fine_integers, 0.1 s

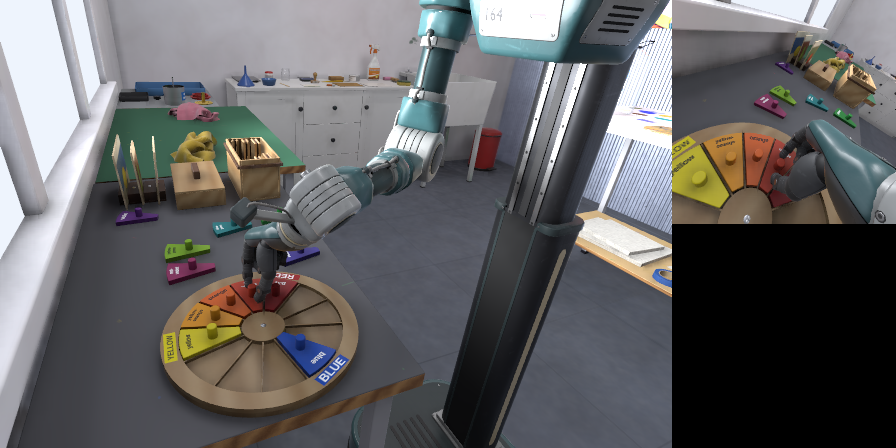R 452 -66 34, 23 2 -97, 15 -99 1, 14, tips 15 26 125, 16 66 126, 6 44 70, -10 42 63, -22 39 57. Base. Camera 573 451 425, -40 -79 -46, -90 42 6
45234,-6575,3375,-31085,-2331,-3645,1353,1495,2631,12457,1552,6561,12552,620,4407,6977,-995,4151,6276,-2198,3948,5738,0,0,0

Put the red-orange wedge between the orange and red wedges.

45225,-6678,4131,-31090,-2332,-3642,1225,1510,2790,12454,1484,6553,12592,622,4409,7139,-995,4150,6424,-2098,3948,5938,-11,-10,0
